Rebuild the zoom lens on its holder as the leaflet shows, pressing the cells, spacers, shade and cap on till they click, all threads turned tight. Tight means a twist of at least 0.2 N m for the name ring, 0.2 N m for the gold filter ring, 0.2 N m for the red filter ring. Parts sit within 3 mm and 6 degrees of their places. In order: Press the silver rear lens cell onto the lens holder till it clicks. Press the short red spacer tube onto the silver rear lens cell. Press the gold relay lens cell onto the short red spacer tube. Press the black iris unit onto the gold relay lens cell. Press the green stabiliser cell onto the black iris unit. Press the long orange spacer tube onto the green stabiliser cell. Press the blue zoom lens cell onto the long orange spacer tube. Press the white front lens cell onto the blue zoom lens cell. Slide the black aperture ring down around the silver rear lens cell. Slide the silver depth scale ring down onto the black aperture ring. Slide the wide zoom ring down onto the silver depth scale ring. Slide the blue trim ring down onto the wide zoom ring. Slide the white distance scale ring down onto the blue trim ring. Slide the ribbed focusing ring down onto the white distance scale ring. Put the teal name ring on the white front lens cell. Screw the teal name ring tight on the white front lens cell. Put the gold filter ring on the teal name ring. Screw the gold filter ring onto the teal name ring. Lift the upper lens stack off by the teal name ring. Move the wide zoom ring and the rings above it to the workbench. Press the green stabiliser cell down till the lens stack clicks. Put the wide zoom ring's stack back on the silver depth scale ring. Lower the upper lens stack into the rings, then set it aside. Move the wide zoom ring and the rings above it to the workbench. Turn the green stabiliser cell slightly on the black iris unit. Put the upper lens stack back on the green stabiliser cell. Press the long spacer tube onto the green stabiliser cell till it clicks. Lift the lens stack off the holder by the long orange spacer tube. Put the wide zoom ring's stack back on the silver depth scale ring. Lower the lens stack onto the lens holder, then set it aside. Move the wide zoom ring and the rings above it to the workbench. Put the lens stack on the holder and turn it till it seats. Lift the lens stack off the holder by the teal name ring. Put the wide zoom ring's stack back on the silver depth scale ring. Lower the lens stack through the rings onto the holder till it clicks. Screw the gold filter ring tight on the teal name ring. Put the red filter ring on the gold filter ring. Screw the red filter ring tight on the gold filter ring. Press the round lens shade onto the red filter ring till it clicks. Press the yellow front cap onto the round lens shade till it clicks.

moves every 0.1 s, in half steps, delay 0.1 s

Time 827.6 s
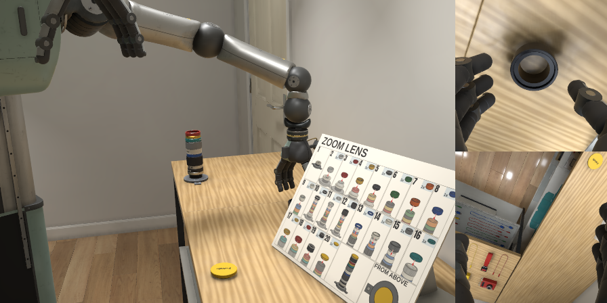C514 R446503438500600500577500564126t500425645i523574647m500574647r477574647e368422435 L544612576499600500558501418077t500548645i523454646m500453646r477454647e482504597

hold
L496496501
L498500500t500498500i500502500m500502500r500502500
L498520500500500498500t500497500r500501500
